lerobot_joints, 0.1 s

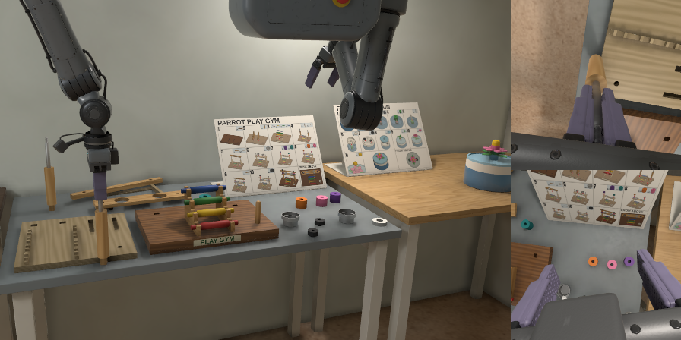R joints -6 -8 6 139 22 -107 -48, 408 -257 435, 47 17 -87, 34 -94 0, 94. L joints 37 94 -109 119 -20 -24 10, 120 464 194, 0 0 -100, 100 5 0, 11. Torso joints 738. Base. Camera -1145 481 615, 91 -30 -28, -31 -95 3
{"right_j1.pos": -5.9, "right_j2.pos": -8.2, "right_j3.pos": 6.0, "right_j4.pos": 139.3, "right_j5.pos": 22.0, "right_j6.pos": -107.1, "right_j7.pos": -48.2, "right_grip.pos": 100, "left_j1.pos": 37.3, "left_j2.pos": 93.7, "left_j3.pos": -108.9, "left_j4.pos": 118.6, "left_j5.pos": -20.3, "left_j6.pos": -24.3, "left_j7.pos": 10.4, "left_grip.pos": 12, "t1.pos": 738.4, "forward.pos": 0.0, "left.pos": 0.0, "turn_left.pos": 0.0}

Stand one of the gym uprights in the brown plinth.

{"right_j1.pos": -5.8, "right_j2.pos": -8.1, "right_j3.pos": 6.1, "right_j4.pos": 139.3, "right_j5.pos": 22.0, "right_j6.pos": -107.1, "right_j7.pos": -48.3, "right_grip.pos": 100, "left_j1.pos": 38.8, "left_j2.pos": 96.2, "left_j3.pos": -106.1, "left_j4.pos": 122.2, "left_j5.pos": -25.1, "left_j6.pos": -25.0, "left_j7.pos": 12.9, "left_grip.pos": 0, "t1.pos": 738.4, "forward.pos": 0.0, "left.pos": -0.1, "turn_left.pos": 0.0}
